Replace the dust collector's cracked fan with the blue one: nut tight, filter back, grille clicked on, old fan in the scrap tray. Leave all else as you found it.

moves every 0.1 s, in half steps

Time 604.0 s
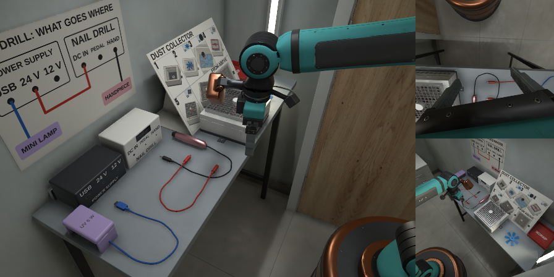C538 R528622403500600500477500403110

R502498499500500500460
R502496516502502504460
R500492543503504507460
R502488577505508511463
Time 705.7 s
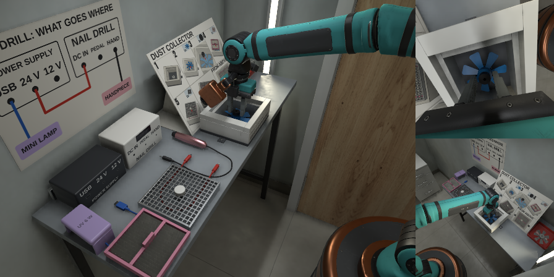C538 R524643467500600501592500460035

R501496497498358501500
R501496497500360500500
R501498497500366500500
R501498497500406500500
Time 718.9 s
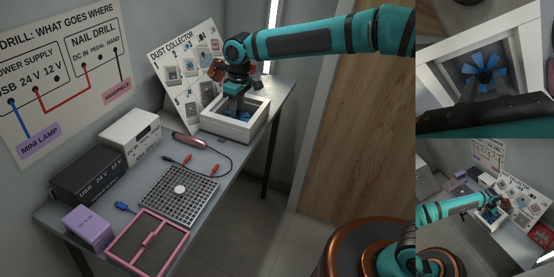C538 R524643467500600500451500413035

R502498499500360500500
R501498497500360500500
R501498497500358500500
R501496497500358500500
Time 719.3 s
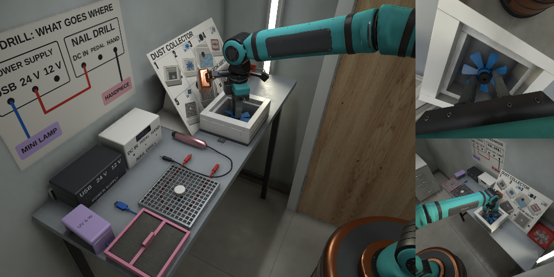C538 R524643467500600501531500405035

R501496497498358501500
R502496499498358501500
R502498499498358501500
R502498499500358500500
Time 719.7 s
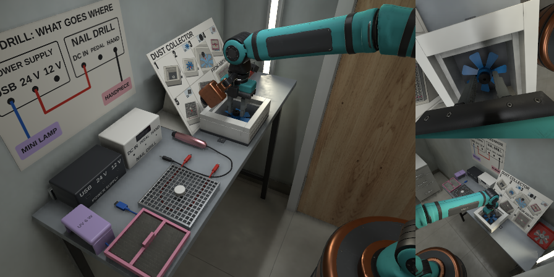C538 R524643467500600500591500460035

R501498497500358500500
R501498497500358500500
R501498497500366500500
R501496497500406500500
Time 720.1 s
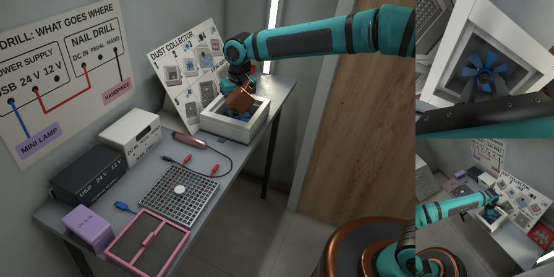C538 R524643467499600500592501538035

R501496497500450500500
hold
R502498499
hold
hold
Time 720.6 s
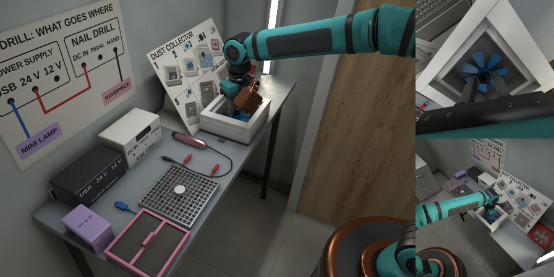C538 R524643467499600500586501550035

R501496497502508499465
R501496497500522500500
R501498497500560500500
R501498497500596500500
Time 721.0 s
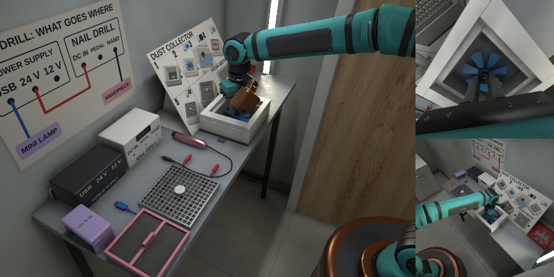C538 R524643467500600500592500539022

R501498497500624500500
R501498497500634500500
R501498497500638500500
R501498497500638500500
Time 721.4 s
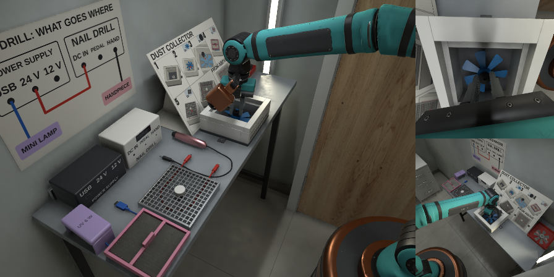C538 R524643467500600500594500466022

R501498497500638500500
R502498499500638500500
R502498499500638500500
R501498497500640500500
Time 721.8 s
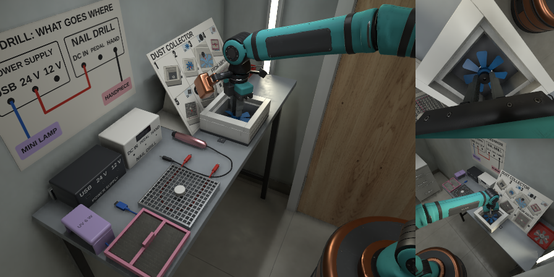C538 R524643467500600500540500408022

R501498497500640500500
R501498497500638500500
R503498497500638500500
R503498497500638500500
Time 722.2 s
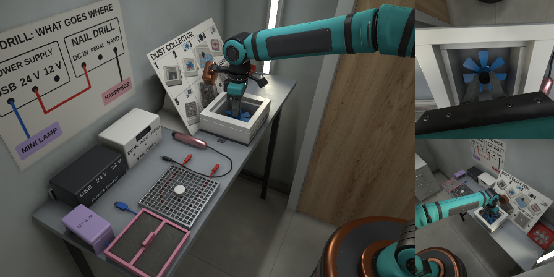C538 R524643467500600500460500408022

R503498497500638500500
R503498497499638498500
R503498497499638498500
R501498497499636498500
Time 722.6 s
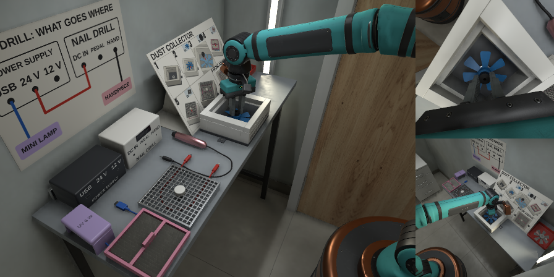C538 R524643467499600500406500466022

R501498497500624500500
R501498497500608500500
R501498497500586500500
R501498497500564500500
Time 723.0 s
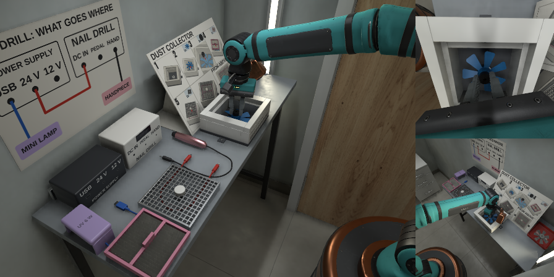C538 R524643467500600501405499531022

R501498497500540500500
hold
hold
hold
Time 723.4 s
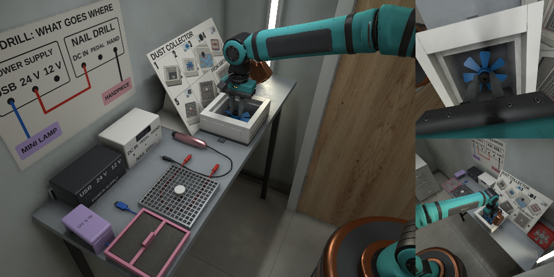C538 R524643467500600501411499546022

hold
R501498497498520501500
R501498497498536501500
R501498497500534500500
R501498497500522500500
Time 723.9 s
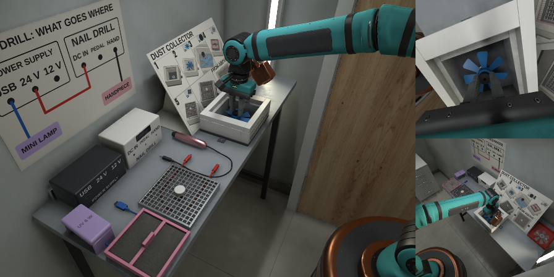C538 R524643467500600500418500558022

hold
hold
hold
R501498497500502500518
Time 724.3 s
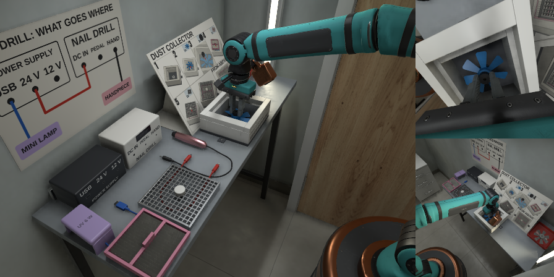C538 R524643467500600500420500560022

hold
hold
hold
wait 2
R501466497500500500516
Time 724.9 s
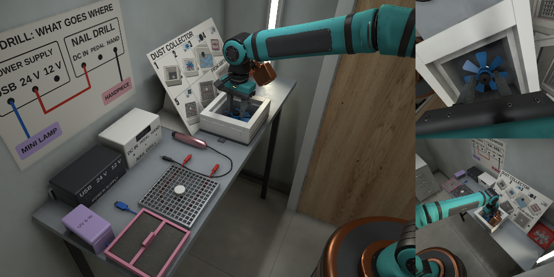C538 R524643467500600500421500561040

R500434494
R493414479500496500500
R485416459503490501500
R473440429504476500500
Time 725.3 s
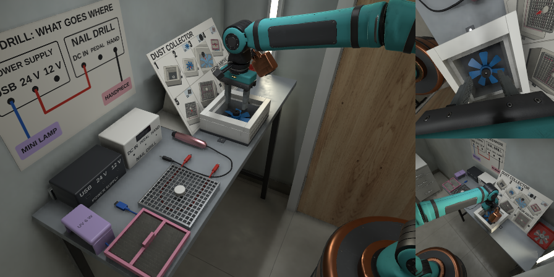C538 R523632464500600500419500559056

R461462406507464501500
R457482390510458503500
R454492387510454503500
R455494385510454503500
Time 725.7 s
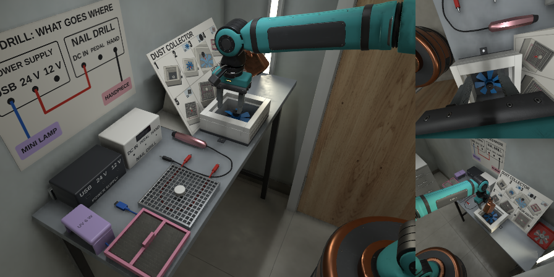C538 R515628448499600505408497540056

R452494383510454503500
R452496383508454503500
R452498383508454503500
R452500383508454503500
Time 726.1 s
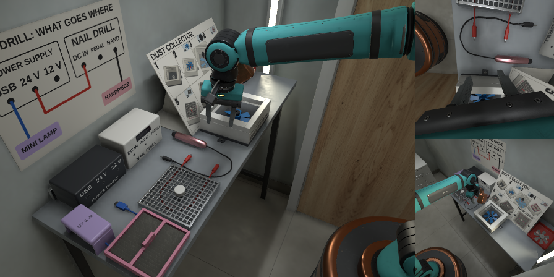C538 R507627428496599510401494513056

R452500383510454503500
R452502383508454503500
R452502383508454503500
R452504383508454503500
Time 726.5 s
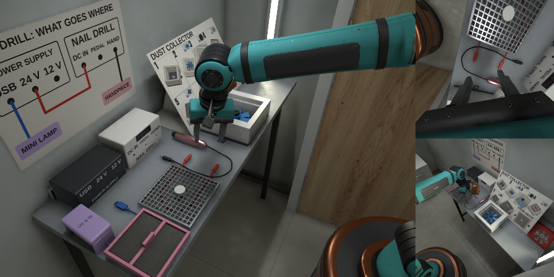C538 R499628409491599514401493486056

R452504383508454503500
R452504383508454503500
R452504383508454503500
R450504384508454503500
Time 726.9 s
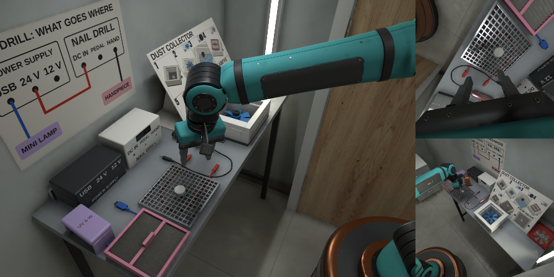C538 R490629389486598516409494459056

R450504384508454503500
R450504384508454503500
R452504383509454505500
R452504383508454503500
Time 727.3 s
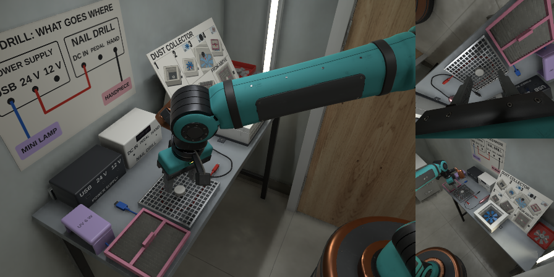C538 R481630370480597517423496436056

R453506385508454503500
R452504390508456503500
R458504398508460503500
R466502417505466502500
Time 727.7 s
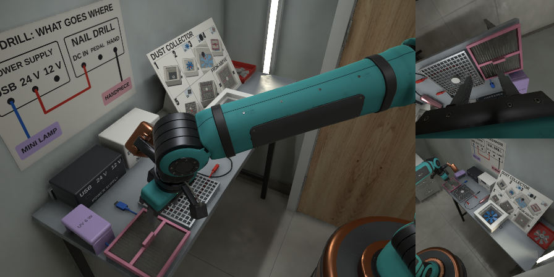C538 R473631351475595517442499418056

R474500437503474503500
R486498465
hold
hold
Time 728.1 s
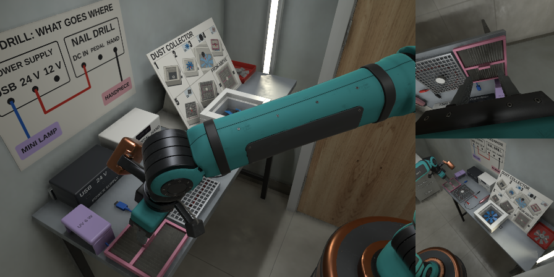C538 R470631342472595516452500412056

hold
R501498502500500500500
hold
R498510505501500502500
R493532509500498506500
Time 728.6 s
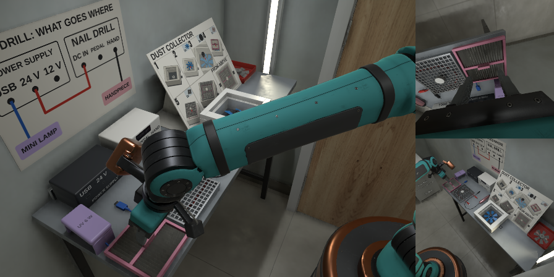C538 R469632342472595516452500412056

R488556513499498509500
R485568515499498509500
R484564513
R485552511500500504500
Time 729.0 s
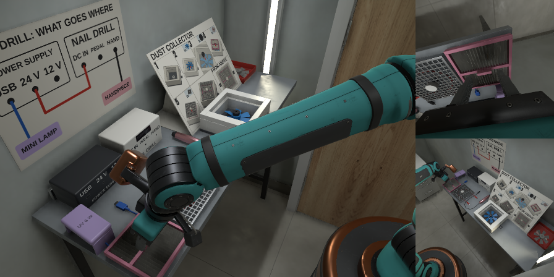C538 R467642345468593515453498412056

R490536506
R495518504501500502500
R499506503
hold
